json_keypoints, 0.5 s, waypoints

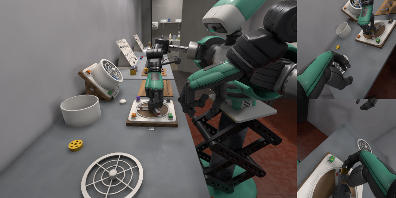R 421 79 931, -1 0 -100, 14 99 0, 14, tips 15 32 124, 24 61 126, 6 60 125, -10 43 57, -22 42 51. L 366 357 1048, 0 -1 -100, -82 58 0, 24, tips 15 -27 124, 24 -67 125, 6 -66 125, -10 -41 66, -21 -39 60. Camera 523 656 1237, -9 -90 -43, -99 11 -1
{"right": {"points": [422.1, 79.3, 1050.8, 418.9, 62.6, 930.8, 423.5, 96.0, 930.8], "thumb": [15.3, 31.9, 124.1], "index": [24.0, 60.8, 125.6], "middle": [6.1, 60.4, 125.0], "ring": [-10.3, 42.9, 56.5], "little": [-21.9, 42.0, 51.0]}, "left": {"points": [366.1, 358.3, 1167.9, 347.6, 370.1, 1047.9, 383.6, 344.6, 1048.0], "thumb": [14.8, -27.4, 124.3], "index": [24.2, -66.7, 125.4], "middle": [6.2, -66.3, 125.3], "ring": [-9.9, -40.7, 65.5], "little": [-21.3, -39.1, 60.0]}}

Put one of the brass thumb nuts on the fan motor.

{"right": {"points": [422.1, 77.6, 1045.1, 420.2, 68.2, 925.1, 422.9, 88.0, 925.2], "thumb": [17.2, 43.2, 120.6], "index": [22.1, 53.5, 123.3], "middle": [6.0, 56.0, 123.4], "ring": [-10.4, 43.5, 56.2], "little": [-21.3, 41.2, 51.2]}, "left": {"points": [366.3, 358.2, 1168.0, 347.7, 370.1, 1048.0, 383.9, 344.5, 1048.1], "thumb": [14.0, -26.3, 124.3], "middle": [6.1, -66.7, 125.3], "little": [-21.3, -39.4, 59.7]}}
